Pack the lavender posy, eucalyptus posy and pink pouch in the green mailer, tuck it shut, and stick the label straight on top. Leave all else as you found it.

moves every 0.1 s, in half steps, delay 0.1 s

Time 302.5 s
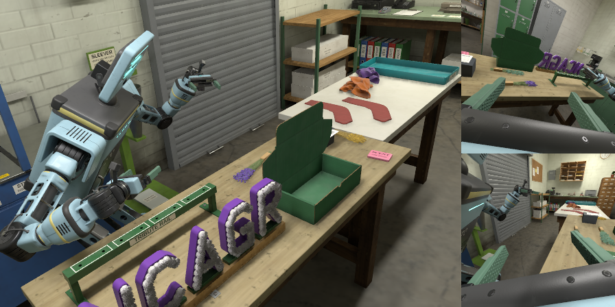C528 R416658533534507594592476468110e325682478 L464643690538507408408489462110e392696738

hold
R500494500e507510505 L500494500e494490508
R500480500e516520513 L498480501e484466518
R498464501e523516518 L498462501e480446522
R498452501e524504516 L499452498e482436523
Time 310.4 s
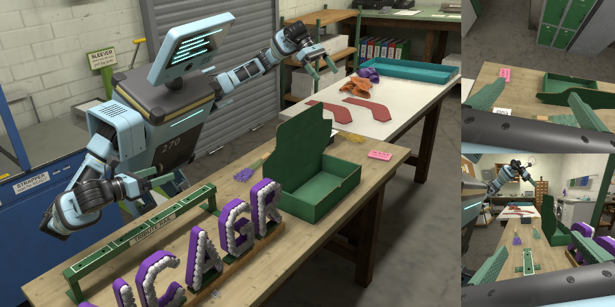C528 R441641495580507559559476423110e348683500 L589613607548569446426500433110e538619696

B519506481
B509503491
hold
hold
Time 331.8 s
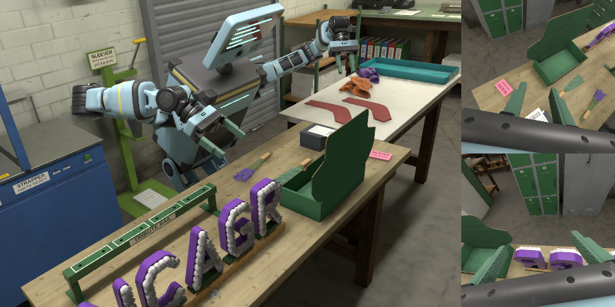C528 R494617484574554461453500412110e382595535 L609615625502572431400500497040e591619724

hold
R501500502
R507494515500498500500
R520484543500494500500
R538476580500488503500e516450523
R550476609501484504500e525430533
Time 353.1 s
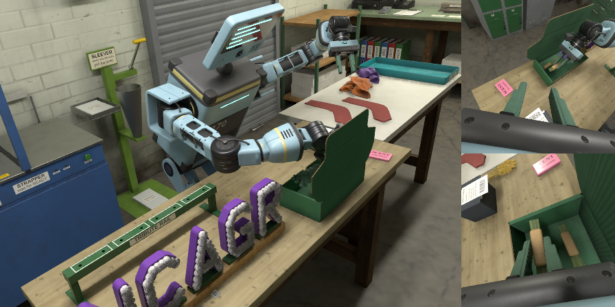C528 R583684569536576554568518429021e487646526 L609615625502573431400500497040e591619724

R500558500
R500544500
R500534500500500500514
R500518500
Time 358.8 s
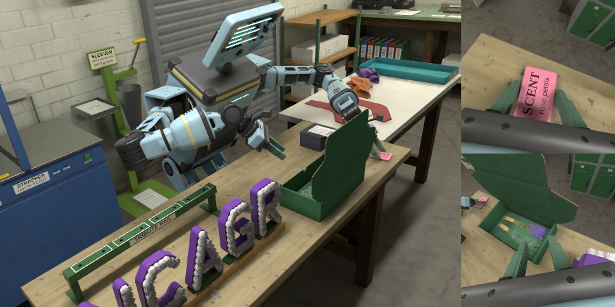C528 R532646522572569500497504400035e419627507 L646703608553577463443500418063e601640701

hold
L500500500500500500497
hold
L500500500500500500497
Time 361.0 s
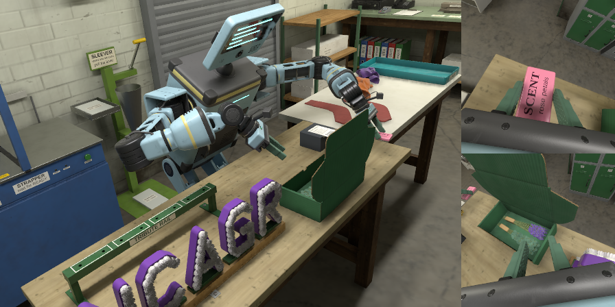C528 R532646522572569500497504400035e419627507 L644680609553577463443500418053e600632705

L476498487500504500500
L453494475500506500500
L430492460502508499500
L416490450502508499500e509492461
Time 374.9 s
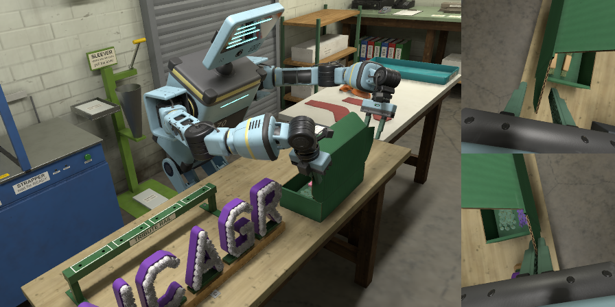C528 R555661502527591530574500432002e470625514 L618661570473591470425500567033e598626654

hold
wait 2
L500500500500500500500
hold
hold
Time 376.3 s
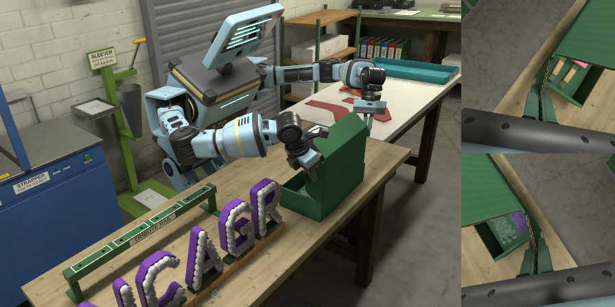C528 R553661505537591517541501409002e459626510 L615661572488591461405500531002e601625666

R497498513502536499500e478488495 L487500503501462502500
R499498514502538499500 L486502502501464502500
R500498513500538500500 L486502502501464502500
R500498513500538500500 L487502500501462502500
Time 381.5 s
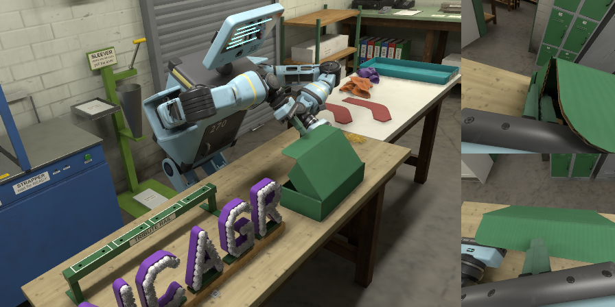C528 R557650563558578477462500407000e469598521 L594673578568543441435498424002e602630670

R503520503
hold
hold
L498498501
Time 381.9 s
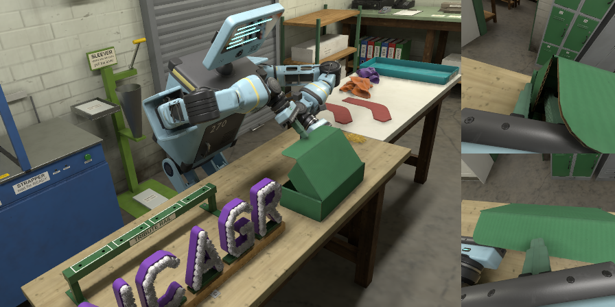C528 R557653563558578477462500407000e472601521 L594673579568544441435498424022e602630671

L483490514502506499500
L470478530503512497500e503482529
L478474542505520496500e502470556
L495474544509528495500e501474588
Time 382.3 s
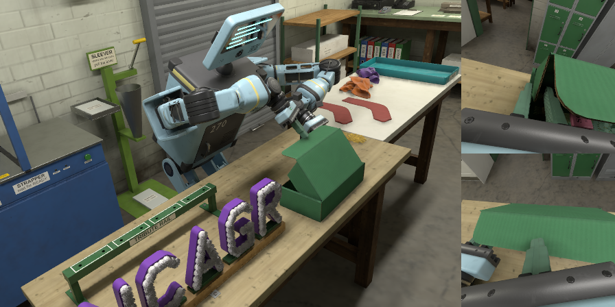C528 R557653563558578477462500407000e471601521 L590670583564544437430500428022e603628674

R500502500 L515480540513532497500e496478610
L530486530514534498478
L533490517515534496500
L532492507515536496500
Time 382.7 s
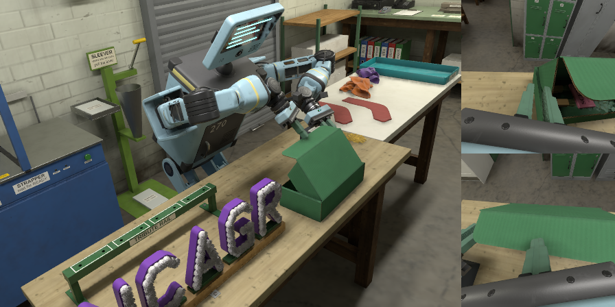C528 R557654563558578477462500407000e471601521 L594666591549549428415508448009e602623695

L527494495515536496500
L525496487515534496500
R497506503 L523498481515534496500e494466502
R494514505499500498500 L523500478515536496500e496464493
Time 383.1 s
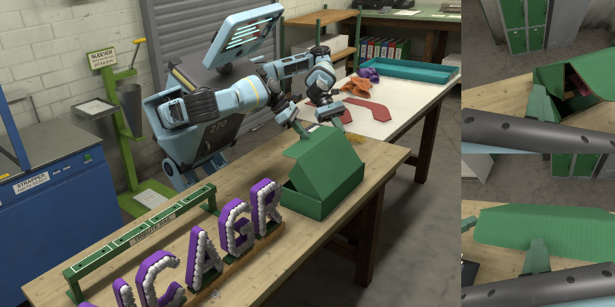C528 R557654563558578477462500407000e471601521 L600665589531557424405516473000e599620706

R491518508 L523498478515536496500e500478487
R491516508500500497500 L525498479515534496500e502482480
R494518508500500497500 L523498481515534496500e501474470
R492518506 L522498479515534496500e506492469
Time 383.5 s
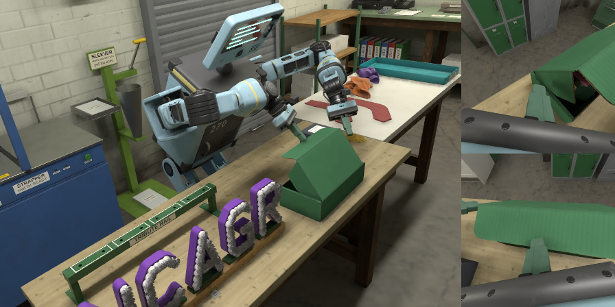C528 R555657565560577476462501407000e472602521 L606665585513565425402521501000e599614703

R492518506499500498500 L522500479515534496500e510514468
R495518507497502497500 L520502478515536496500
R495518507 L516504469514536498500
R492516506500500497500 L511506457514536498500
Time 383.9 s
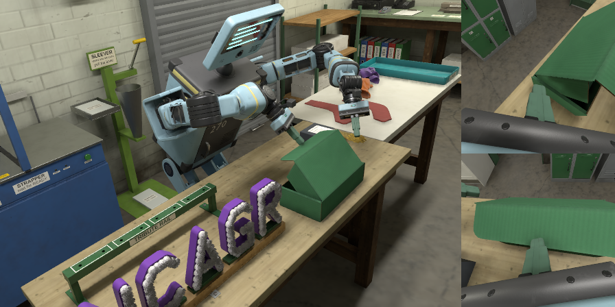C528 R554661566561575475462500408000e473604521 L611665580496573432407522529000e600615695

R495512504 L501514442514534498500
L491520427516530500500
L480526415515522503500
L471528407511516504500
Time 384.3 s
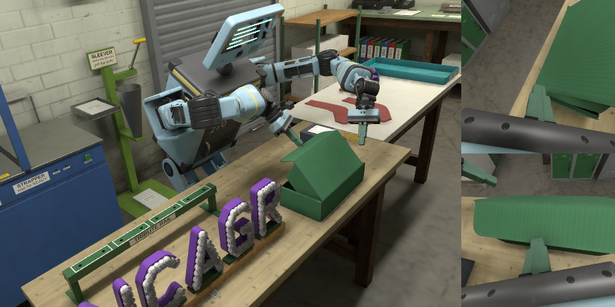C528 R553663567562575475462501408000e473605521 L610668566480580444416516553000e602618675

L467530405509514505500
L468532406511514504500
L470530415508512504500
L471530425507508502500
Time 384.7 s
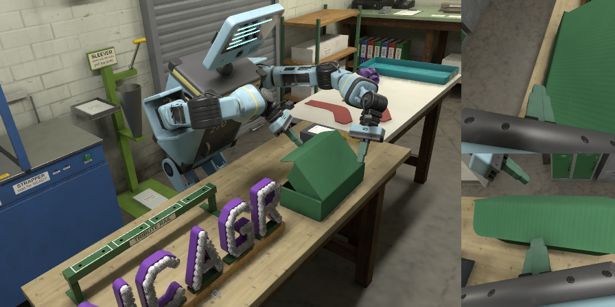C528 R553663567562575475462501408000e473605521 L602675545470584454423507563000e595624647

L473534439507506502500
L467542455504504502500
L467546470499502498500
L469542484495500494500
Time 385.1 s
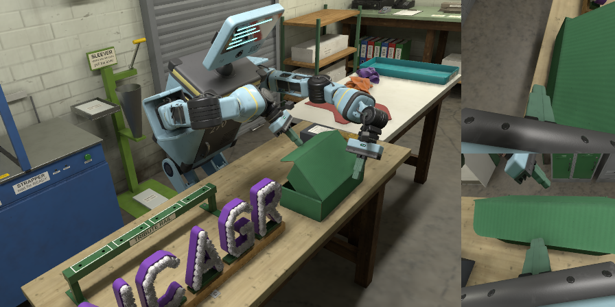C528 R553663567562575475462501408000e473605521 L595684533466585459426503567000e583631627

L475532495492498491500e522494529
L483518504487498485500
L489504509487500485500
hold
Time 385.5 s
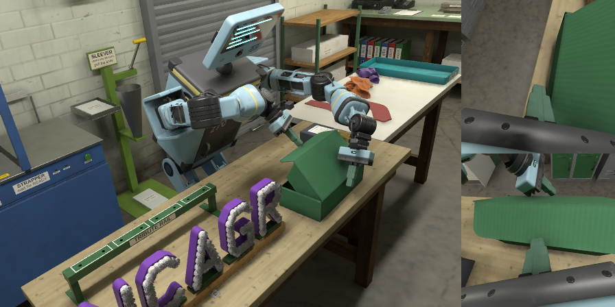C528 R553663567561575475462501408000e473605521 L590688532474584453427515566000e586630632

L496510501
L499508498497498500500
hold
hold
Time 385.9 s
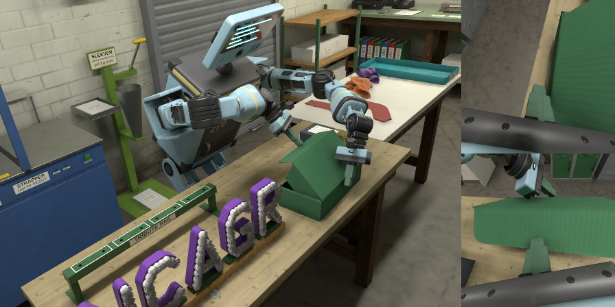C528 R553663567561575475462501408000e473605521 L590688533475584452427516566000e588629634

R505512496498504494500
R508524494494506487500
R511530491493506485500
R514528488493506485500e515518503
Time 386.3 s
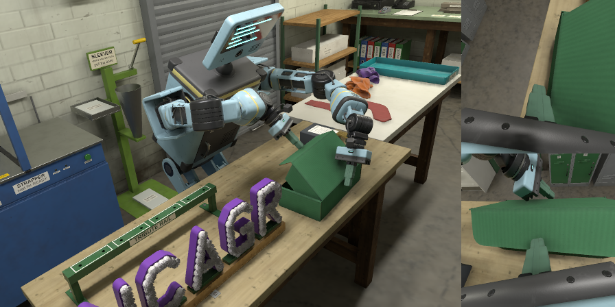C528 R554666566565570471459500409000e475607521 L589688533475584452427516566000e588629634

R516528484493506485500
R517526483493506485500
R519522482493506485500
R522518479493506485500
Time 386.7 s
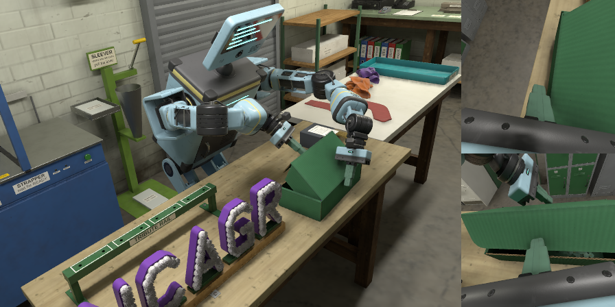C528 R557671564571561464455500411000e478612521 L589689533475584451427517566000e588629634

R523516478493506485500
R520514480491506486500 L499506498496500498500
R509518489494506490500 L502506499489500491500
R502524499496504493500e515520508 L502504499483498483500
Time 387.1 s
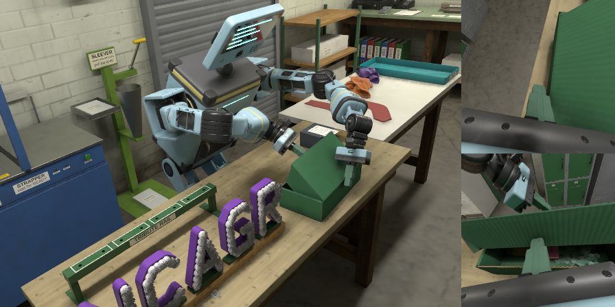C528 R560674560575551458451500413000e481617522 L589688533476583450427519566000e589629635

R498530501e512518505 L502506499482498481500
R498532501497502497500e514524507 L502506499482500481500
R497534500e510526502 L501512502482498481500
R502524499e506516500 L505502496479498481500
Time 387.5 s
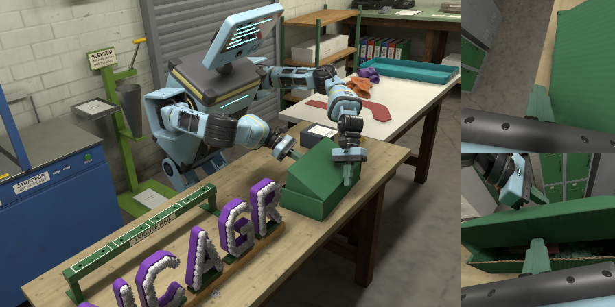C528 R559681561576547456450500413000e484623523 L590688532488580441431536563000e591625639

R498524501e505514503 L501508502484500484500
R498510504 L503506500487500488500
R491496511 L503506500488500489500
R479490518 L501512502491500492500
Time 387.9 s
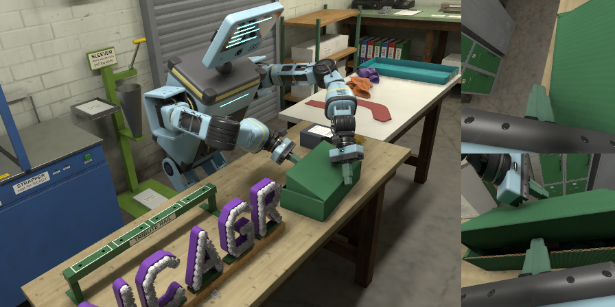C528 R558684563576547456450500414000e485625524 L590687532496574433436549559000e592620642

R475480523 L503508500
R477478522
R486486514
hold
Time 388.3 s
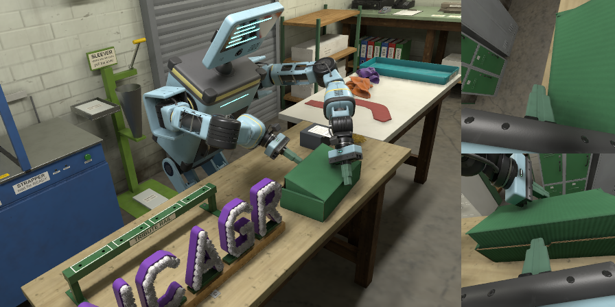C528 R553680567576547456450500414000e486624524 L590687532497573432437552558000e592619642

hold
hold
R499486498502488506500e478472487
R499472498503476513500
R499464498504472517500
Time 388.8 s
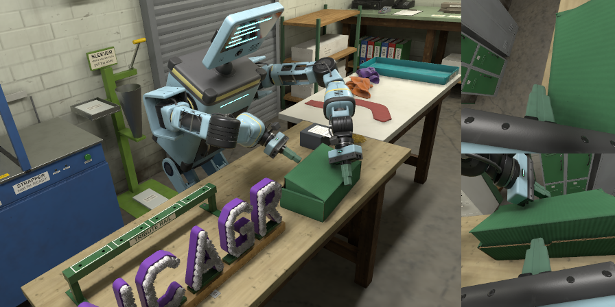C528 R553679567577549459453500412000e485622524 L590687532497573432437552558000e592619642

R499462498505470519500
R500464494505466519500e431444477
R504468483504466520500e432450481
R516478460503468519500e433462483
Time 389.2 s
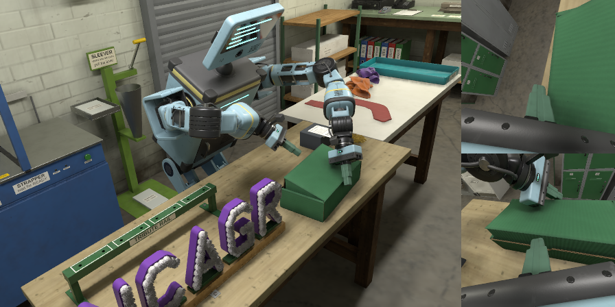C528 R552671567577560479475498403000e471610518 L590687532497573432437552558000e592619642

R529490439504470517500e443470488
R535498429506472516500e461474497
R535500429504474515500e480474504
R521518451502480509500e493492501
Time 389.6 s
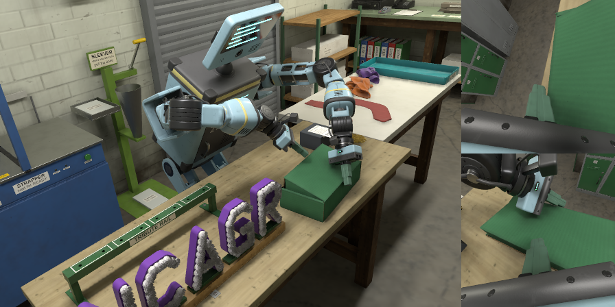C528 R558668555570571498497499400000e459603515 L590687532497573432437552558000e592619642

R505540481501490504500
R493552504500496503500
R493544514
R494538518
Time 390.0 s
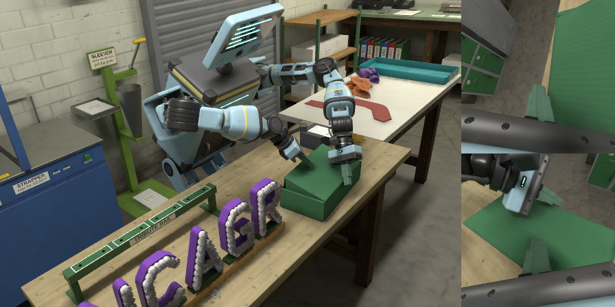C528 R560675549567574505507501400000e459605514 L590687532497573432437552558000e592619642

R494538521e513524497
R497538521
R497536518
R497526515
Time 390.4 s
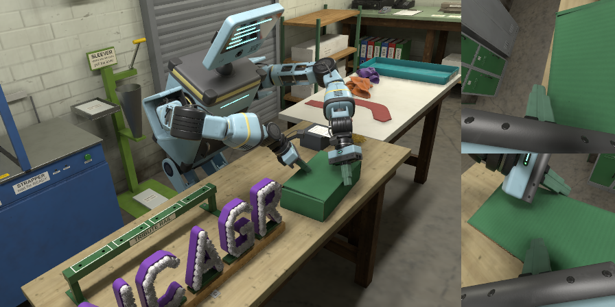C528 R559683553567574505507500400000e461610513 L590687532497572431437553557000e592619642

hold
hold
R497484505 L512478495
R491458502503498503500e484458506 L520456496500500503540
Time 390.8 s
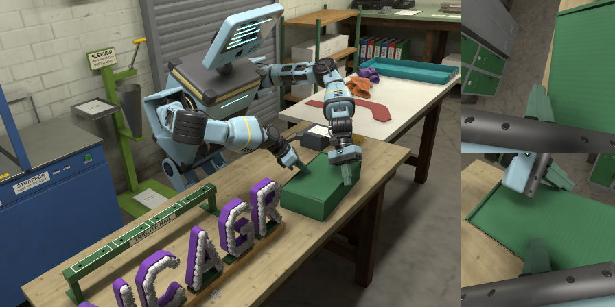C528 R559685554568573504507500400000e462613513 L590687532498572431437553557000e592619642

R474436485501494502500e456442503 L522450526505498512540
R451434470500490500500e423458492 L519464563511498525540
R437438462500486500500e399486483 L515474584513500531540
R434446459500484500500e395512481 L515486592514500532535
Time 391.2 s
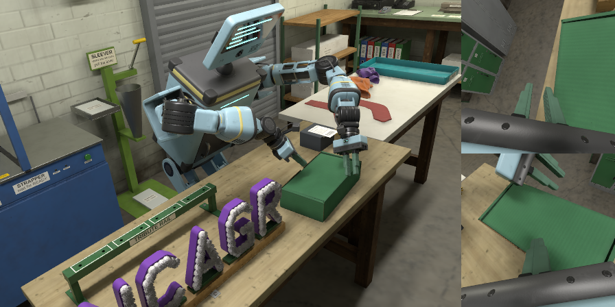C528 R553673551567574508511501401000e452604513 L594679538491574433432544558028e596618650

R445458465500488500500e414514488 L514488595514500535500
R461470475500492500500e438508495 L513488596514500535500
R481486490 L513490599515500534500
R495496497498498501500 L513488596515500534500
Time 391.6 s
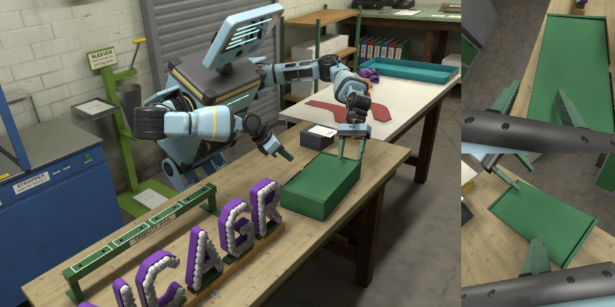C528 R541664544566574514519501402000e433606510 L597676556475576440424522561063e601622667

L516492596517500536500
L514494598517500536500
L517494598514500535500e500510560
L518496600514500535500
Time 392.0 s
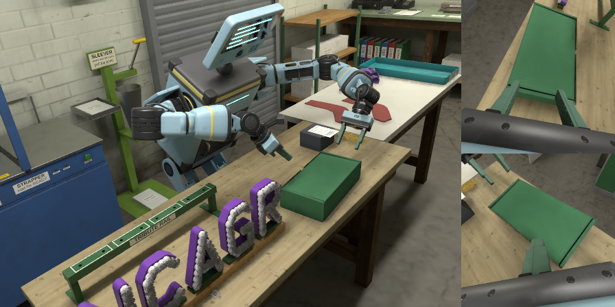C528 R540663543566574514521500402000e432606510 L600673580453573450421492561063e603625682

L518500600515500534500
R500502500 L520502601515500534500
L522504601515500534500
L522508601515500534500
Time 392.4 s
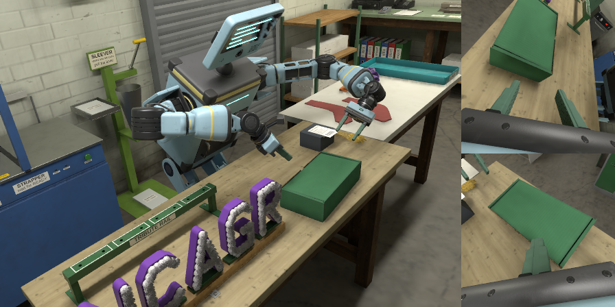C528 R540663543566574514521500402000e432606510 L604673603436563457427465558063e602628694

L522510601514500532500e493510535
L525512602514500532500
L527512600514500532500
L526516596516500531500
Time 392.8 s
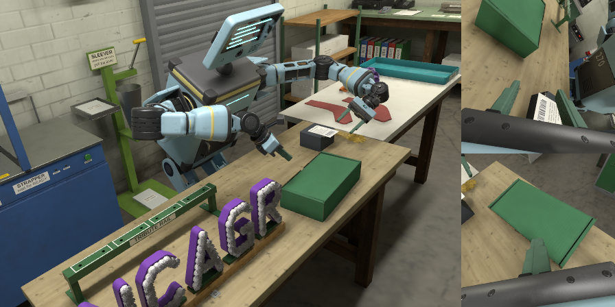C528 R540663543566574514521500402000e432606510 L609674625422549462438442553063e601631702

L520512577512500524500
L514508554507500518500
L508504528
L501502507503500503500
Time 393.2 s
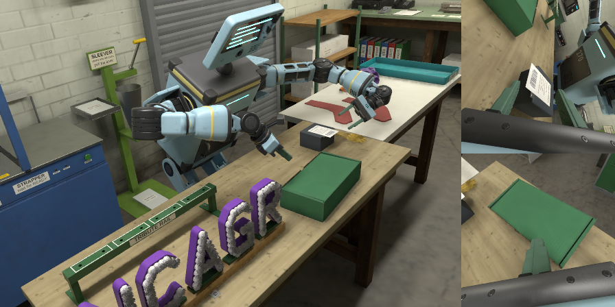C528 R540663543566574514521500402000e432606510 L614676641414537465449428547063e600636704

hold
hold
L478510490
L456518482
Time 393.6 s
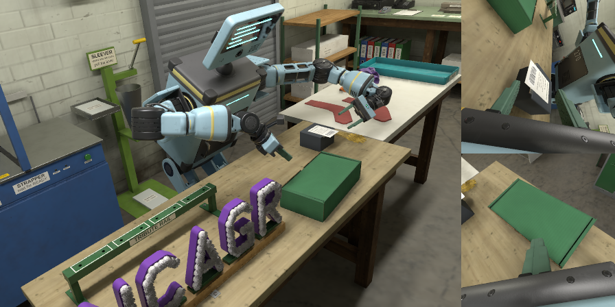C528 R540663543566574514521500402000e432606510 L614677644413535465452425546063e600636704

L453518482
L457516484
L462514485e496496514
L468512487
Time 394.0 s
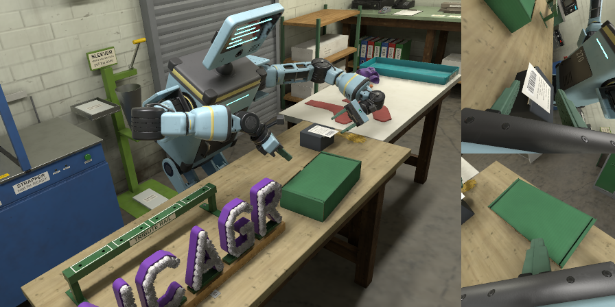C528 R540663543566574514521500402000e432606510 L604681640413535466452426546063e599637709

L482508491
hold
L500500500
L500500500500500500494
